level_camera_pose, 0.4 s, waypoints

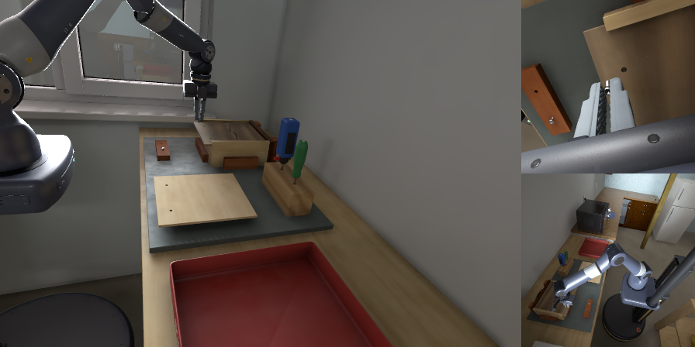R -181 318 1039, 0 100 0, 94 -1 35, 8. Base. Camera 454, 6 44 89, 99 -14 0
R455579510500600500594499535008 B500500500

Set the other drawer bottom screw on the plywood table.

R433589498500600500594500535000
